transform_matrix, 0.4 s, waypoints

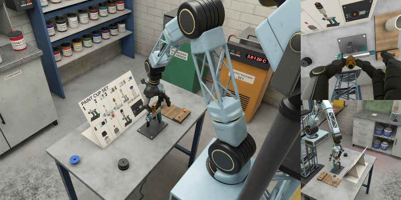R 569 -170 181, 0 0 -100, -20 -98 0, 23, tips 0 -24 175, 30 95 176, 0 21 177, -30 95 176. Base. Camera -54 656 1064, 48 -62 -62, -78 -63 2
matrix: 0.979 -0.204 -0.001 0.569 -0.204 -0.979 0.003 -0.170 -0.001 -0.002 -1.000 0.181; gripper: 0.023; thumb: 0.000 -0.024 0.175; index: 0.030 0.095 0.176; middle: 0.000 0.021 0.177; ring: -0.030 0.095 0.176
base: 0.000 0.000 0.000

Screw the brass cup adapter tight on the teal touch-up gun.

matrix: 0.621 -0.783 0.000 0.568 -0.783 -0.621 0.002 -0.169 -0.002 -0.001 -1.000 0.181; gripper: 0.007; thumb: 0.000 -0.003 0.166; middle: 0.000 -0.013 0.161; ring: -0.030 0.095 0.175
